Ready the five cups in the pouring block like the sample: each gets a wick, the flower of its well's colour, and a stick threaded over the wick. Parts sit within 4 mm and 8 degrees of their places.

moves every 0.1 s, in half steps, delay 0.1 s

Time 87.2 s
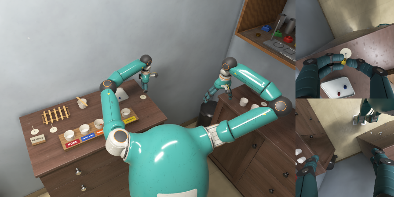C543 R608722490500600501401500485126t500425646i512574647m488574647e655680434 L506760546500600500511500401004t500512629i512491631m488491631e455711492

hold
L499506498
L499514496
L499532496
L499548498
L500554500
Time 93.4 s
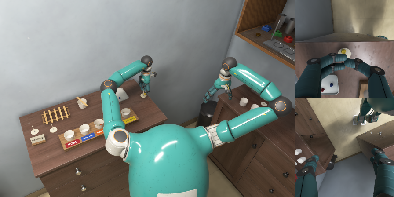C543 R608722490500600501401500485126t500425646i512574647m488574647e655680434 L506761544497600497545499410000t500507629i512496630m488494630e456711492

L481482469498504501500
L472478448500506500500
L458474428500508500500
L448472412500510500500e413478458
L444472405500512500500e413476450
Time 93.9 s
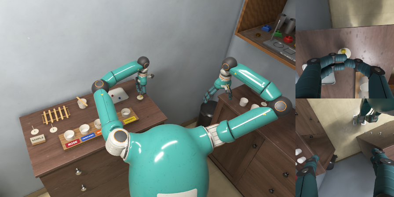C543 R608722490499600501401500485126t500425646i512574647m488574647e655680434 L498756532496600498540499408000t500507629i512496630m488494630e445709488

L445474403498512501500
L445478403498510501500
L446482404498510501500
L452486417497510499500
L464492434497508499500
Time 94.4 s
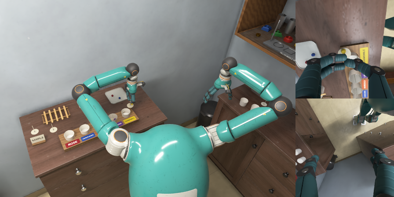C543 R608722490499600501401500485126t500425646i512574647m488574647e655680434 L484750506496600499530500405000t500507629i512496630m488494630e423704473

L477500457
L488504477498502501500
L494504489
hold
hold
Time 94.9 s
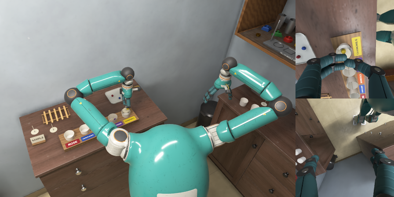C543 R608722490500600501401500485126t500425646i512574647m488574647e655680434 L479750498496600498527499404000t500507629i512496630m488494630e416704466

hold
L500508500498500501500
L498518501497500503500
L499528503
L501534502e498506501
L500538500e496510499
